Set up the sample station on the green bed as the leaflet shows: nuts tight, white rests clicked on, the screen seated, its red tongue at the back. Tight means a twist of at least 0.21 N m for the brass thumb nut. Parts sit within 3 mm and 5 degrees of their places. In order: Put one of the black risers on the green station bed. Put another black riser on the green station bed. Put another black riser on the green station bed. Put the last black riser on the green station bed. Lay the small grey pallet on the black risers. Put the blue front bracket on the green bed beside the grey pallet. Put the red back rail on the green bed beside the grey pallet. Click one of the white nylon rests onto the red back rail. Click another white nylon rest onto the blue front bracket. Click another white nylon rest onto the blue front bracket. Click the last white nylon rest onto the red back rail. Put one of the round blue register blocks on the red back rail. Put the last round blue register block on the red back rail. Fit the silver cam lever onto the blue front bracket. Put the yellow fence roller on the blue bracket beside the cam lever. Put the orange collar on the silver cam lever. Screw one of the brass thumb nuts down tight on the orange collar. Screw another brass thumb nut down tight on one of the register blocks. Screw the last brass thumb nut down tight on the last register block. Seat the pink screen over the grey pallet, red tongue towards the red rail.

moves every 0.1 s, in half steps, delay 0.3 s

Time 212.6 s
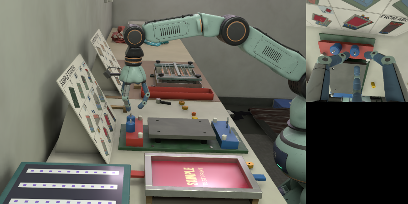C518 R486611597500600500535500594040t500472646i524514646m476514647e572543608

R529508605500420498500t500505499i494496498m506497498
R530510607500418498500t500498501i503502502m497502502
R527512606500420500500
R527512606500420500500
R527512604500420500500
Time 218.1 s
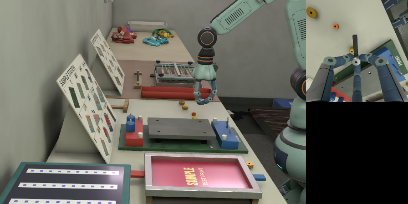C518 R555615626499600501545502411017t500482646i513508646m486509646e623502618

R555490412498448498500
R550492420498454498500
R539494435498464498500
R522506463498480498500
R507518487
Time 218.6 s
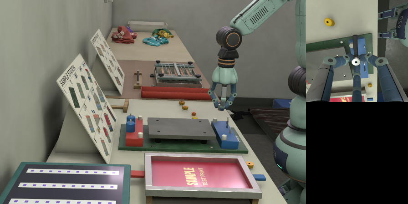C518 R570612601499600501582501443017t500482646i513507646m486508646e637498617

R498516498
hold
hold
R500498498
hold
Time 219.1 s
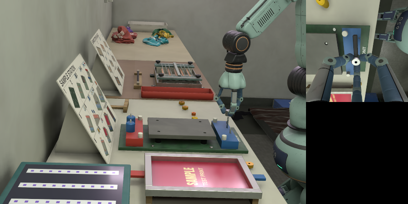C518 R574615595500600500589500454017t500482646i513507646m486508646e638498618

hold
Rt500520489i481487487m520482485
hold
hold
R500504500500504500500
R500508500500508500500
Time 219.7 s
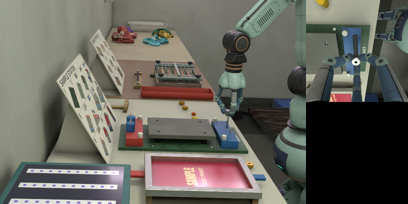C518 R574615595500600500589500454017t500481646i513507646m486508646e638498618

R500510500
R500510500
R500510500i482487488
R500508500
hold
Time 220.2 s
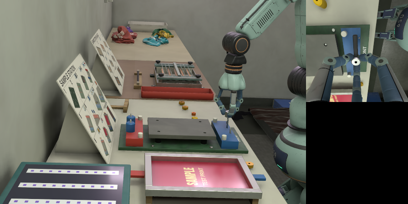C518 R574616595500600500587500451017t500481646i513507646m485508646e637498617

hold
hold
R500516502
R500532502
R498538500
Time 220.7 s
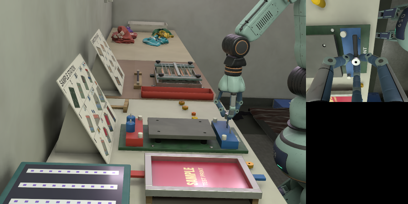C518 R574618595500600500587500451017t500481646i513507646m485508646e636499617

R498536500t500516492i486490491m516487489
R500524502t500505498i495496498m506495497
R500514502t500499500i501500500m499500500
Rt500497500i502501500m497501500
Rt500495500i504502500m496502500
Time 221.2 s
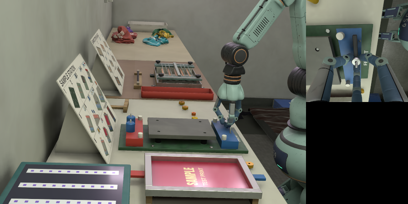C518 R574626595500600500587500451018t500482646i514507646m485508646e630500615

Rt500494500i507504500m494503500
Rt500497500
Ri504503500m498502500
Ri501501500
hold
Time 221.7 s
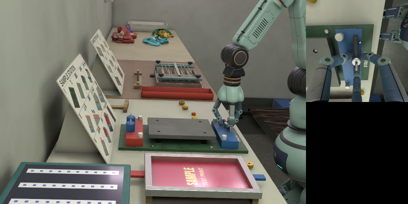C518 R574627595500600500587500451030t500475646i519510646m480511647e629500615

hold
R500474500
R498446500
R491432511500504500500
R480438524500508500500
R461470548500514500500
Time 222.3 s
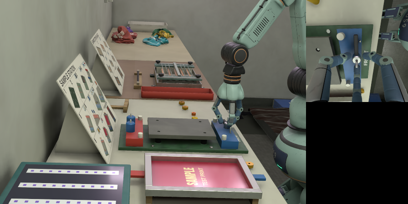C518 R574623595500600500587500451033t500475646i521512646m479512647e631500615

R443502570502522500500
R434518582502526500500
R435524583500526500500
R437530583500524500500
R440534577502522502500
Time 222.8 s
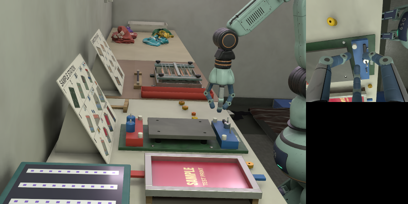C518 R564614607500600500580500440033t500475646i521512646m479512647e634499617

R449538564502520502500
R461540550502516502500
R479538528
R493530509
R500516500
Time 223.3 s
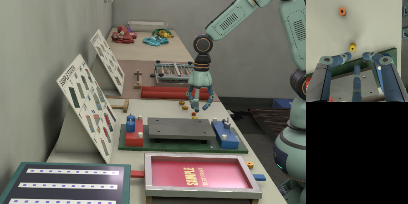C518 R549623627500600500566499425033t500475646i521512646m479512647e617504619

hold
R500500500500502500500
hold
hold
R502508502
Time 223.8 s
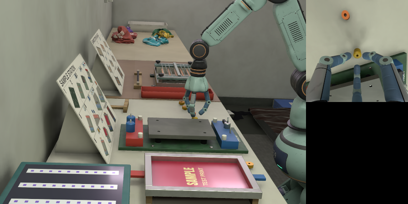C518 R547628629500600500564500424033t500475646i521512646m479512647e611507620

R504516502
R502526502
R500530500t500504500i496498500m505497500
R500526500
R500516500t500504500
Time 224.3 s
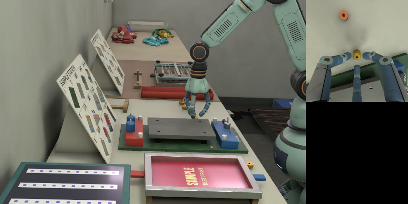C518 R548630629500600500564500423033t500475646i521512646m479512647e610507620

Rt500504500i496498500m505497500
R500502500t500504500i496498500m505497500
Rt500504500i496498500m505497500
Rt500502499i497498499m504498498
Rt500508496i489493494m512493493
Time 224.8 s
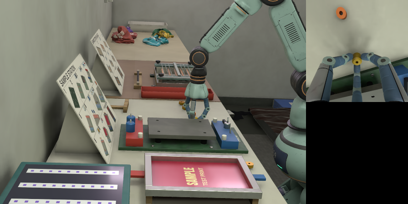C518 R548635630500600500564500423022t500481646i517510647m484509647e606509621

Rt500515492i481489488m519489487
Rt500517491i479488486m521488486
Rt500516492i479489487
R502496498
R503476494500498500500i480489488
R508456485500494500500
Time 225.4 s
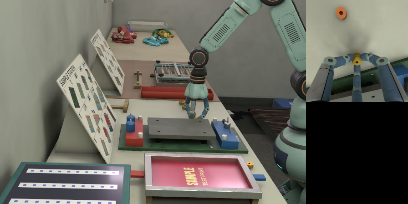C518 R548635630500600500564500423017t500482646i515508646m487508646e606509621

R520446464500488500500
R532448442500482500500
R540454427500478500500
R544462423500476498500
R546468419498474498500
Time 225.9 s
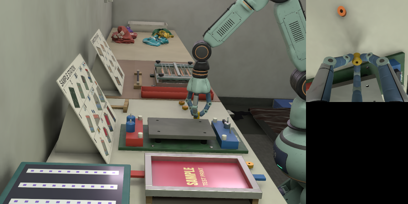C518 R550627625500600500567501426017t500483646i515508646m487508646e613506619

R544472419498474498500
R545474417498474498500
R546478419500474498500
R545480417500474498500
R546484419498474498500
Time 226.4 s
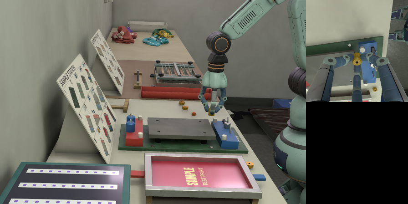C518 R561617604499600501582501443017t500483646i515508646m487508646e629500616

R534500438498480498500
R520516462498488498500
R510524481
R503524494
R500514500
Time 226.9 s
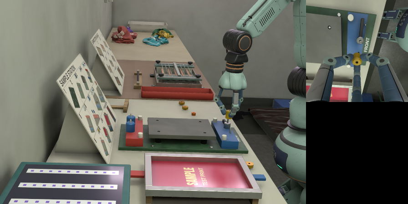C518 R573613584499600501593501463017t500483646i515508646m487508646e635499616

hold
hold
hold
hold
R500504500m519488488
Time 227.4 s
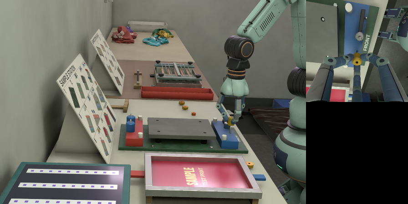C518 R574617581500600500594500465017t500483646i515508646m487508646e632500615

R500508500
R500510500
R500512500
R500512500
R500510500
R500510500
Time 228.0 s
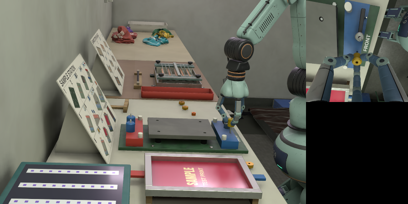C518 R574619581500600500594500465017t500483646i515508646m487507646e631500614

hold
hold
hold
R500512500
R500522500t500512494i485491491m515491491
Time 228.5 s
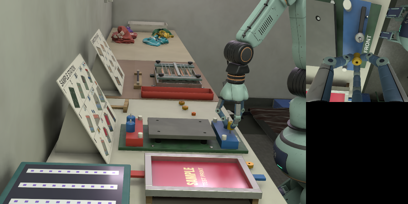C518 R574621581500600500594500465017t500483646i515508646m487507646e629500613

R500520500t500504498i495497497m505497497
R500514500t500499500i501501500m499500500
Rt500497500i503502500m497501500
Rt500495500i504502500m496502500
Rt500494500i505503500m493504500
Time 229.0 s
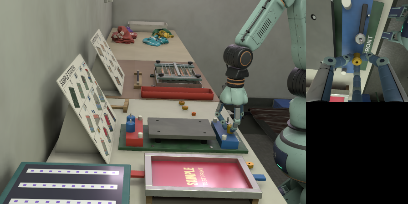C518 R574625581500600500594500465019t500482646i516509646m486508646e627501612

Rt500496500
Rm496503500
Rm499501500
hold
hold
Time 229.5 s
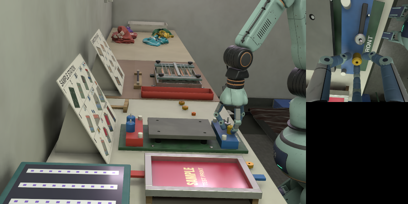C518 R574625581500600500594500465031t500476646i521512646m480511646e626501612

R500474500
R500446502
R497432512500504500500
R489436527500508500500t500503500i497498500m503499500
R478464559500518500500t500503499i495497498m505497498
R469496586500528500500t500503500i497499500m502499500
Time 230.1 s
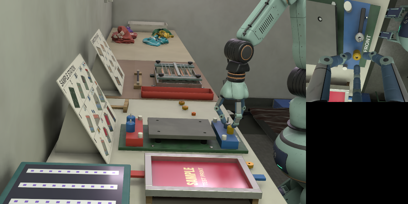C518 R574618582500600500594500465033t500475646i522512646m479512646e630500614

R466512598502532500500t500504499i494497498m507496498
R466514598502532500500t500501501i500500501m499500501
R466514598502534500500t500504499i494497498m506496498
R467516600502534500500t500498501i503501501m498501501
R467518600502532500500i502501501m498502501
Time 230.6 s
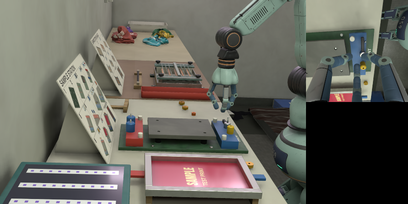C518 R567613601500600500584500446023t500480645i517510645m484510645e636499617

R465520600502532502500
R466522598502532502500t500499501
R466524598502532500500
R466526598502532500500m499500500
R468532594504532502500
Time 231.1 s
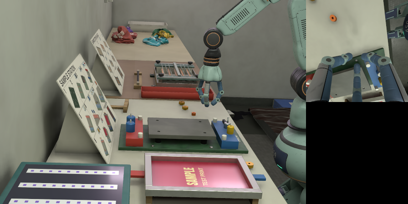C518 R558617628500600499563499423026t500478646i518510646m482511646e627501618

R472538579504526502500
R478540561502520500500
R488536536
R495528513502504502500
R500516500
